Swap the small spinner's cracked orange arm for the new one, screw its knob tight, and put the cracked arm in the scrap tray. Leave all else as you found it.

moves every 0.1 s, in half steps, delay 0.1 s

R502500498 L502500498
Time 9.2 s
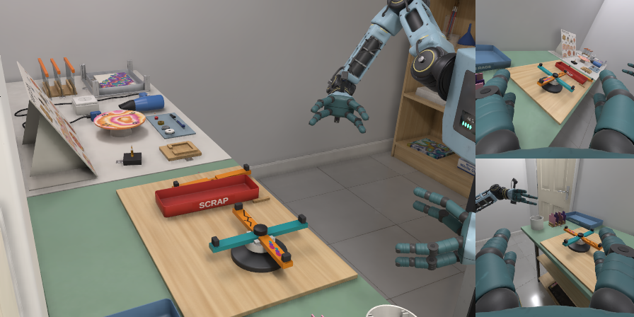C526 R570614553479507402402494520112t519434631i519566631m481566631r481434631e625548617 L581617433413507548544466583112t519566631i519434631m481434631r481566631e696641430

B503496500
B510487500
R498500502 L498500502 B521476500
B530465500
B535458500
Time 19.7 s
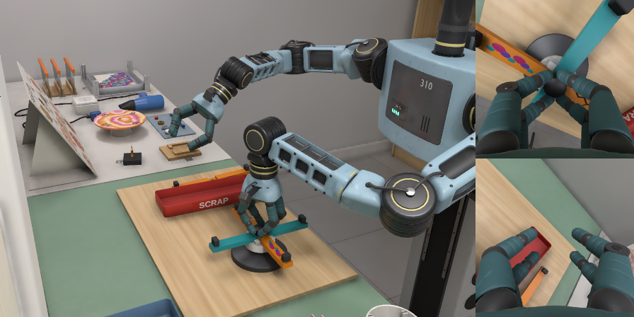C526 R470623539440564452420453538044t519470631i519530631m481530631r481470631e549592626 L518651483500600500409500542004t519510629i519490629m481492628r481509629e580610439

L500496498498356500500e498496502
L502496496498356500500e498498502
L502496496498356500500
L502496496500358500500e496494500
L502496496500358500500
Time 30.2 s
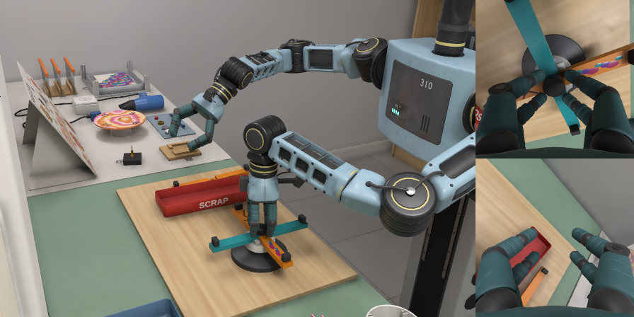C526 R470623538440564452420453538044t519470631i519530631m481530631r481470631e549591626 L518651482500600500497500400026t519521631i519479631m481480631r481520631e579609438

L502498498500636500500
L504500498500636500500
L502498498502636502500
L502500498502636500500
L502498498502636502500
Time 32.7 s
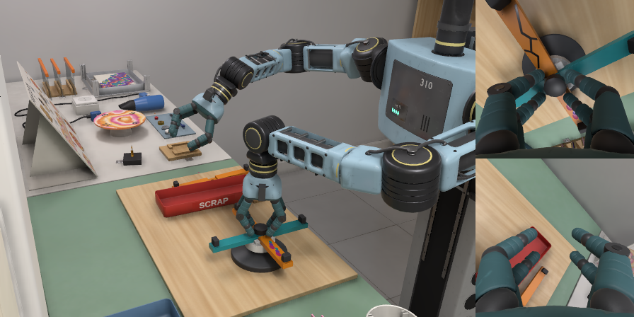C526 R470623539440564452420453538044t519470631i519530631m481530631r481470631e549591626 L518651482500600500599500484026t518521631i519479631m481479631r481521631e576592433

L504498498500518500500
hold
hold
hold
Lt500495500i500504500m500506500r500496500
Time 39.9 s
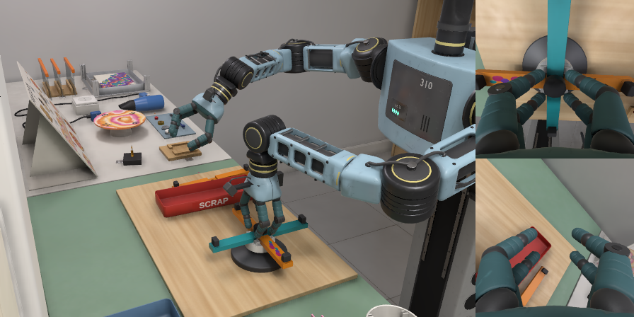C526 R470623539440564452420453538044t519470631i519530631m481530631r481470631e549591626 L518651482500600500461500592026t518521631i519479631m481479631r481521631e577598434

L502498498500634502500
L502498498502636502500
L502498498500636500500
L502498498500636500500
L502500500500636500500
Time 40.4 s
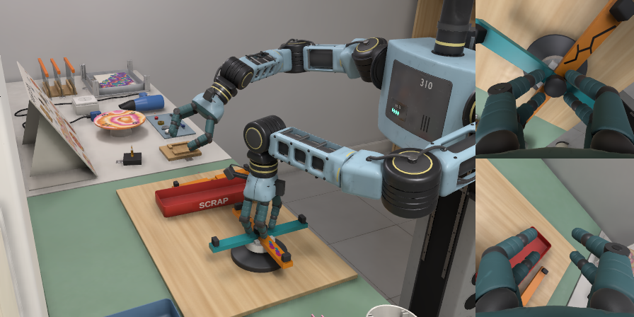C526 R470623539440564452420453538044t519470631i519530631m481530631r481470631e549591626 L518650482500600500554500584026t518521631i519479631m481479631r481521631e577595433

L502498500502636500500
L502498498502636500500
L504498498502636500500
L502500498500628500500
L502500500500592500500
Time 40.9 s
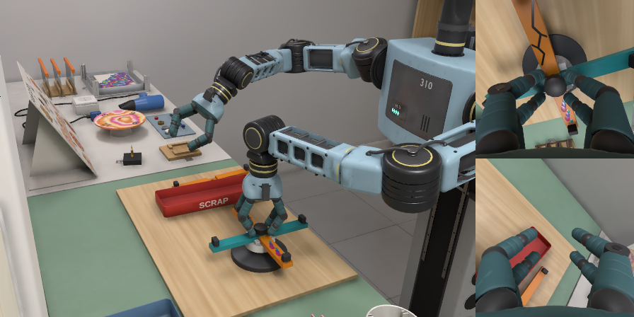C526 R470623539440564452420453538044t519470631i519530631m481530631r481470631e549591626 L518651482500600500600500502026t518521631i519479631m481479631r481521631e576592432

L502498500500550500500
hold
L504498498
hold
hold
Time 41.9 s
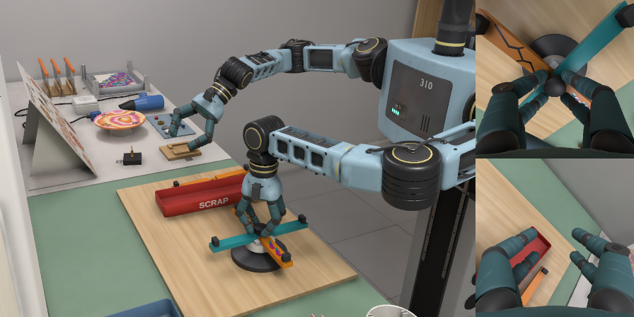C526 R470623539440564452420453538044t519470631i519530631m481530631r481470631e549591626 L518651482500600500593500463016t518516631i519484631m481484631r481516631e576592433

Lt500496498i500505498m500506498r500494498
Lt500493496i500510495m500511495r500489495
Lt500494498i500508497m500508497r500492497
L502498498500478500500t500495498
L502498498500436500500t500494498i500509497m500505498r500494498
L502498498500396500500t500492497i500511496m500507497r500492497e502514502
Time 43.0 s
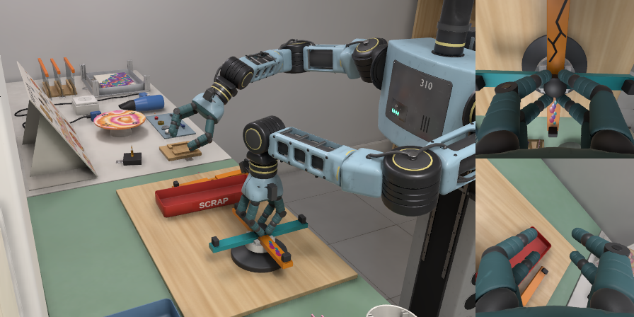C526 R470623539440564452420453538044t519470631i519530631m481530631r481470631e549591626 L518651482500600501583499555007t519512630i519489630m481491629r481509629e577594433

L502498498498362500500
L502498498500362502500
L502498500500362502500
L502498500500360500500e501518506
L502498498498360500500
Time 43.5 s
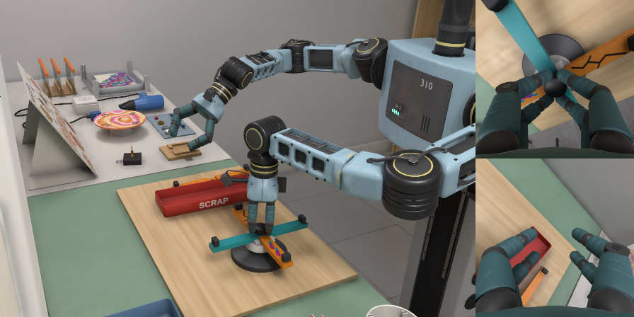C526 R470623539440564452420453538044t519470631i519530631m481530631r481470631e549591626 L518651482500600501500499600005t520510630i519489629m481492629r481509629e577596433

L502498498498360500500t499490496i500516493m500514494r500485493
L500498498498362500500
L500498498500362500500
L500498498500362500500
L502498496500360500500i500515494m500513494r500486494
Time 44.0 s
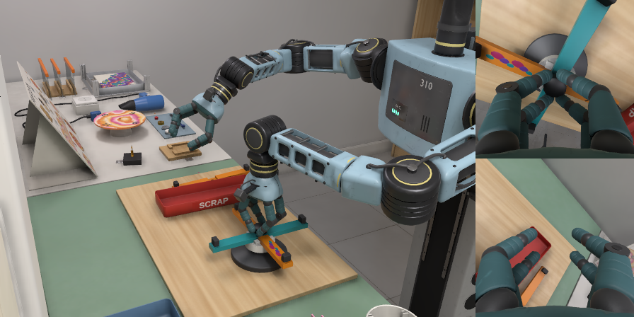C526 R470623539440564452420453538044t519470631i519530631m481530631r481470631e549591626 L518651483500600500416500554004t520509630i519489630m481491630r481509629e577600434

L502498496498360500500t499492497i500513495m500511495r500488495e503522510
L502498496498360500500t499493497i500512495m500510495r500489495
L502498496500362500500t499494498i500510496m500508496r500491496
L502498496500362500500t499495498i500508496m500507497r500493497
L502498496500362500500t499496499i500507497m500505498r500494498
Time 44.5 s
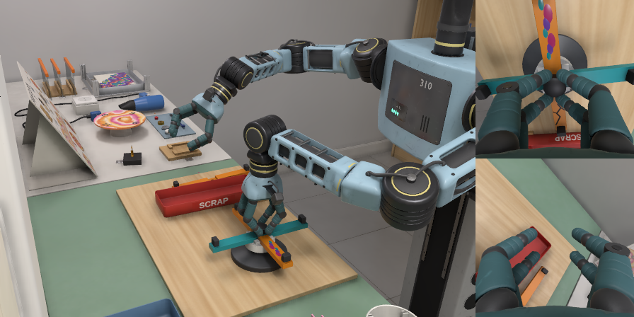C526 R470623539440564452420453538044t519470631i519530631m481530631r481470631e549591626 L518650483500600500409500459005t520510630i519489630m481491630r481509630e578604435

L504498496498360500500t499497499i500506498m500504498r500496498
L504498496498360500500i500505498
L504500498500360500500t499497499m500504499r500497499
L504500498500362500500t499498499i500504498m500503499
L504498498500362500500i500505498e504526521
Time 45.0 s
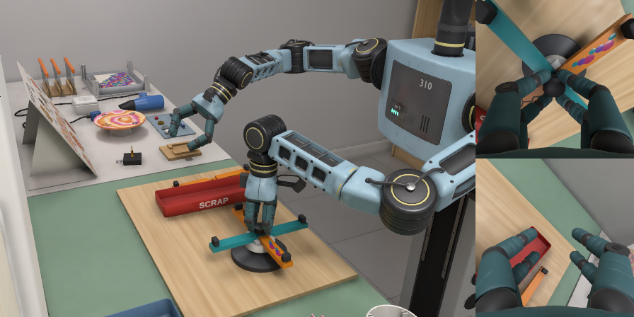C526 R470623539440564452420453538044t519470631i519530631m481530631r481470631e549591626 L518650482500600500485500401007t519510630i519487631m481489630r481509630e579607437

L504498498500386498500
L504500498500426498500t499497499i500506498m500505498
L504500498500466500500t499496499i500508498m500506498r500495498
Li500507498
Lt500497499i500506498m500505499r500496499
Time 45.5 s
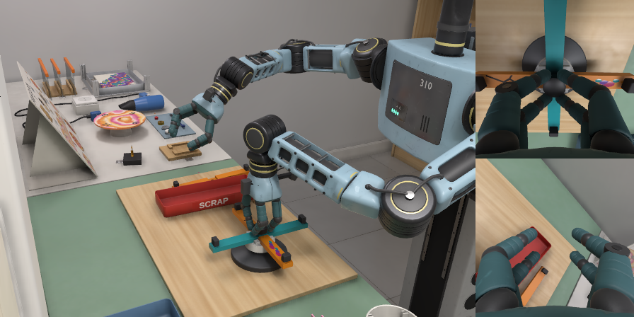C526 R470623539440564452420453538044t519470631i519530631m481530631r481470631e549591626 L518650482500600500545500411007t519510631i519488631m481489630r481509630e580611440

Li500505498m500504499r500497499
Lt500498499r500498499
L502500498500506500500t499501500i500502499m500501499r500501500
L504500498500510500500t499506500i500496500m500495500r500507501
L504498498500516500500t499510500i500493500m500491500r500511501
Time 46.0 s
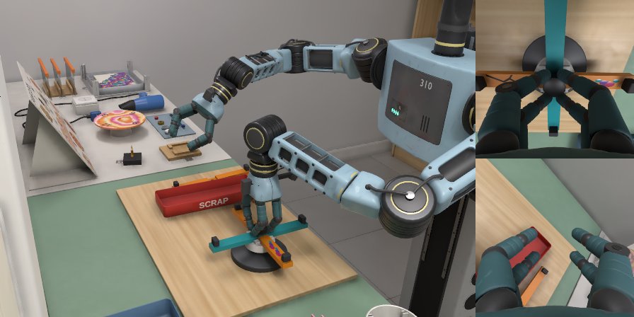C526 R470623539440564452420453538044t519470631i519530631m481530631r481470631e549591626 L518650482500600500544500410008t519511631i519487631m481489630r481510630e580611440

L504498498500526500500t499510500i500492500m500490501r500511501
L502498500500558500500i500493500m500491501r500508500
L502498500500594500500t500502500i500497500m500496500r500503500
L502498500502620500500m500499500
L502498498502632500500
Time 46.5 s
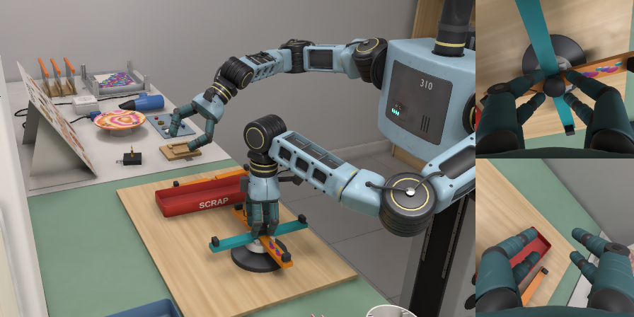C526 R470623538440564452420453538044t519470631i519530631m481530631r481470631e549591626 L518650482500600500507500400027t518521631i519479631m481479631r481521631e579610439

L502498498502634500500
L502498498500636500500
L502498498500636502500
L502500498500636500500
L502498498502636500500
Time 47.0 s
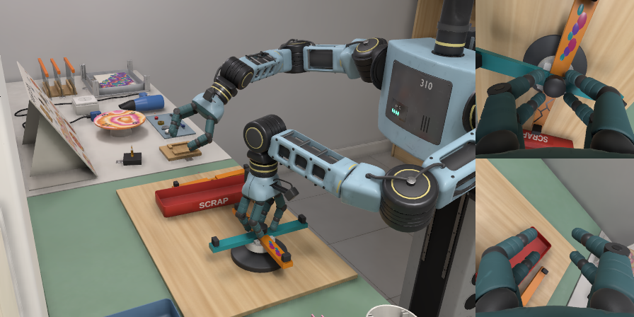C526 R470623539440564452420453538044t519470631i519530631m481530631r481470631e549591626 L518650482500600500422500437026t518521631i519479631m481479631r481521631e578605436

L502500498502636500500
L504498498502636500500
L504498498502636502500
L502498498500636502500
L502500500500634502500e498490498
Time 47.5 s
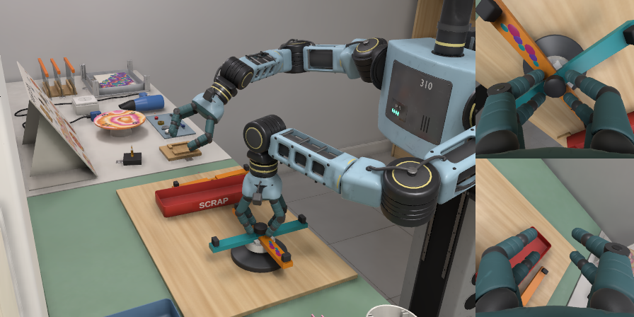C526 R470623538440564452420453538044t519470631i519530631m481530631r481470631e549591626 L518650482500600500404500529026t518521631i519479631m481479631r481521631e578601434

L502498498500634500500
L502498498500636500500
L502498498502636500500
L502498500502636500500
L502498498502636500500
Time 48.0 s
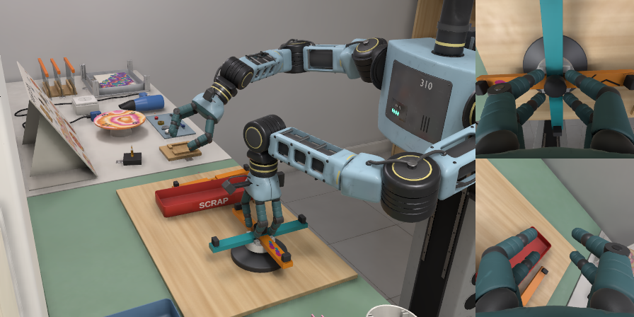C526 R470623539440564452420453538044t519470631i519530631m481530631r481470631e549591626 L518650482500600500470500595026t518521631i519479631m481479631r481521631e577598434

L504500498500636500500
L502500498500636500500
L502498498502636500500
L502498498502636500500
L502498498502636500500
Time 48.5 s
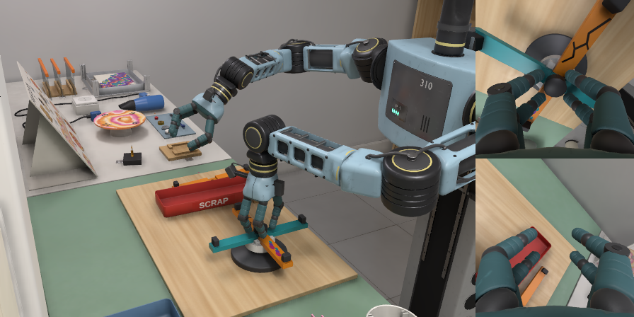C526 R470623539440564452420453538044t519470631i519530631m481530631r481470631e549591626 L518650482500600500562500578026t518521631i519479631m481479631r481521631e576595433

L504498500502636502500
L504500500500636500500
L502500498500634500500
L502498500500628500500
L502498498502592500500
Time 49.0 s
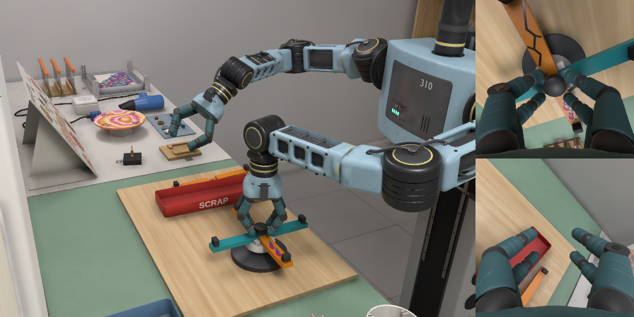C526 R470623539440564452420453538044t519470631i519530631m481530631r481470631e549591626 L518650482500600500600500493026t518521631i519479631m481479631r481521631e576592432

L502498498502552500500
hold
hold
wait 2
L504500500t500496500i500505500m500505500r500495500
hold
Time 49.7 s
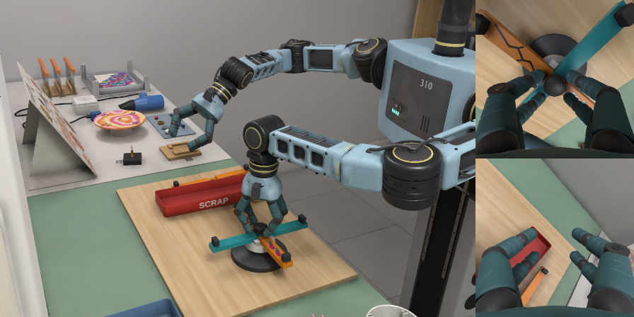C526 R470623539440564452420453538044t519470631i519530631m481530631r481470631e549591626 L518650482500600500593500462026t518521631i519479631m481479631r481521631e576591432

Lr500495500
Lt500496500i500505500m500505500r500495500
Lt500496500i500505500m500505500r500496500
L502498500
Lt500499500i500503499m500502499r500497499
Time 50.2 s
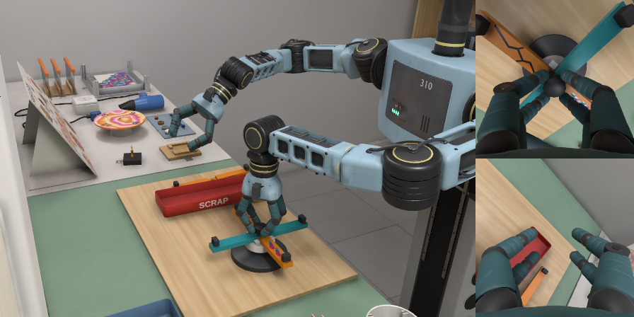C526 R470623539440564452420453538044t519470631i519530631m481530631r481470631e549591626 L518650482500600500593500462013t518514631i519486631m481486631r481514631e576591432

Lt500497498i500507497m500507497r500493497
Lt500493497i500512495m500511495r500488495
Lm500512495r500487495
L504498498500476500500m500510496
L504498498500436500500i500510495r500489495
L504496498498398500500i500511495m500510496r500489495e502514504
L504496500498378500500t500494498
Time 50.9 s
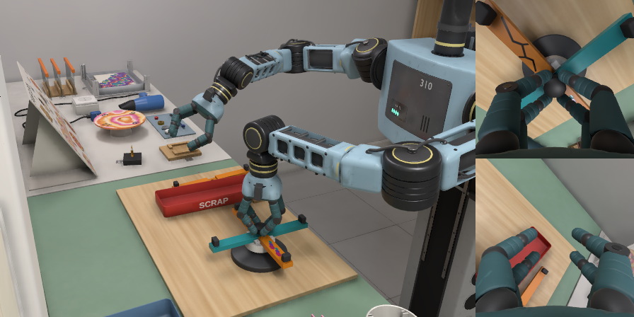C526 R470623539440564452420453538044t519470631i519530631m481530631r481470631e549591626 L518650482500600500598500481007t519512630i519489630m481489630r481510630e576592432

L504496500498370500500t500493497i500512494m500512494r500487494
L504496498500368502500t500492497i500514494m500514494r500485493
L502496498500366502500i500515493m500515493
L502496498500366500500
L502496500500366500500
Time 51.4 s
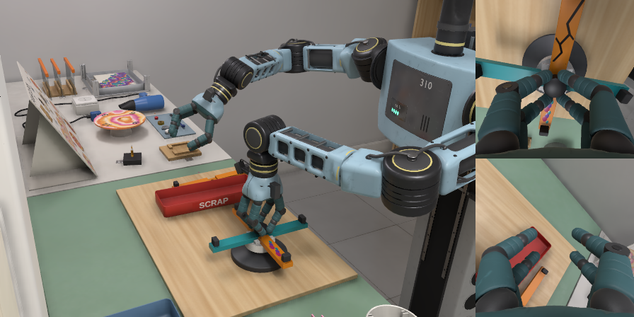C526 R470623539440564452420453538044t519470631i519530631m481530631r481470631e549591626 L518650482500600500574500567006t519511629i519489630m481490629r481510630e577594433

L502496500500366500500m500513494
L502496500500366500500
L502496500500366500500
L502496500498366500500
L502496498498366500500
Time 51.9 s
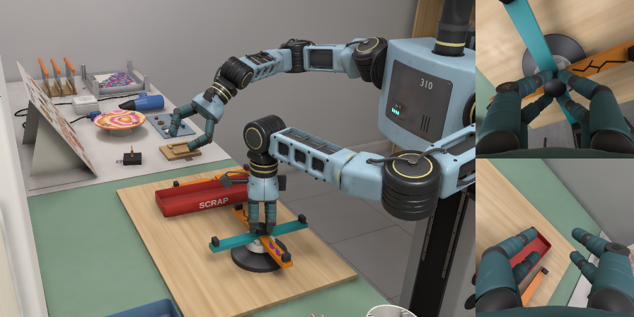C526 R470623538440564452420453538044t519470631i519530631m481530631r481470631e549591626 L518650482500600501487499599006t519511629i519490630m481490630r481510630e577597433

L502496498498366500500
L502496498500366500500e501518506
L502496498500366500500
L502496498500366500500
L502494498498366500500
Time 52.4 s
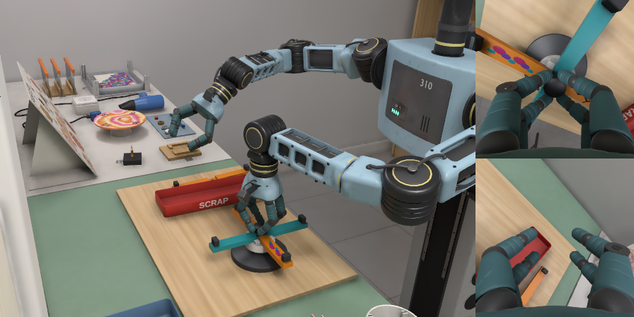C526 R470623539440564452420453538044t519470631i519530631m481530631r481470631e549591626 L518650482500600501412500547006t519511629i519490630m481490630r481510630e578600434

L502496498498366500500
L502496498500366500500
L502494498500368500500
L504496498500390500500
L502492500500430500500
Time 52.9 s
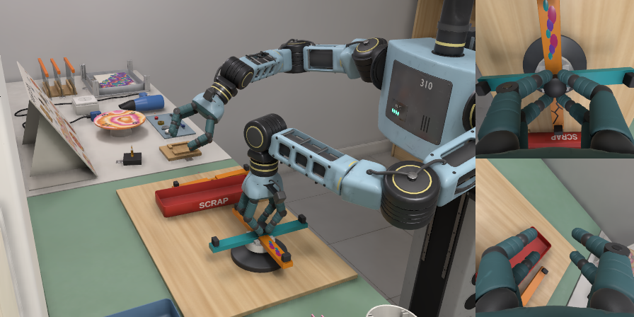C526 R470623538440564452420453538044t519470631i519530631m481530631r481470631e549591626 L518650482500600500411500455006t519511629i519489630m481491629r481510630e578603435

L504490500
hold
Lt499493497i501514493m501513494r501485492
L502498498
hold
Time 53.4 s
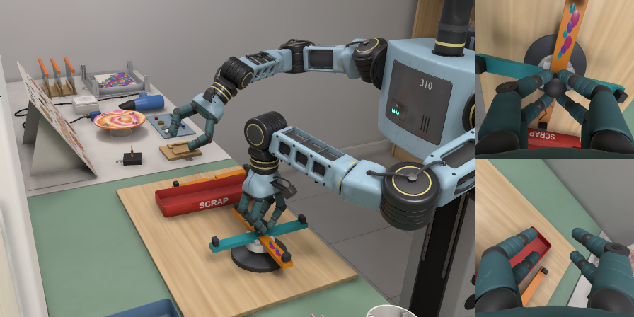C526 R470623539440564452420453538044t519470631i519530631m481530631r481470631e549591626 L518648482500600500422500437006t519511629i519489630m481491629r481510630e578603435

hold
L504480498500512500500e498498504
L510464497500522500500
L533460489500532500500
L563468478500536500500e524480446
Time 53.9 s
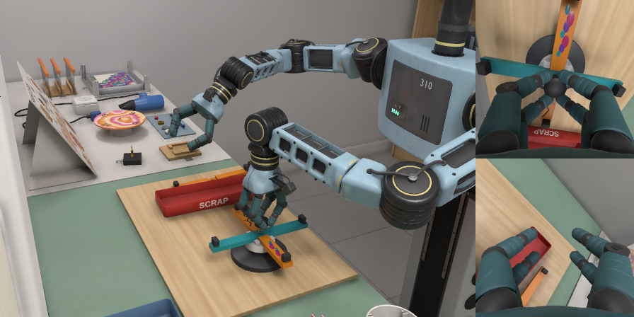C526 R470623539440564452420453538044t519470631i519530631m481530631r481470631e549591626 L519645482500600500418500443006t519511629i519489630m481491629r481509629e578603435

L592482467500540500500e544486424
L613492459500540500500e557482411
L619506458500540498500i501514493m501512494r501486493e565482414
L615518462500542498500
L594538470500544496500
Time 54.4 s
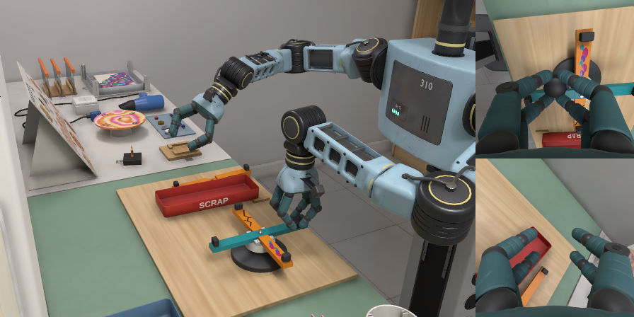C526 R470623538440564452420453538044t519470631i519530631m481530631r481470631e549591626 L537643475498600500405498467006t519511629i519489630m481491629r481509629e587600420

L569560479500544496500
L542580486498544498500
L521590492500542498500i501514493m501512494r501486493
L510586497500540500500i501514493m501512494r501486493
L504574498500540500500i501514493m501512494r501486493
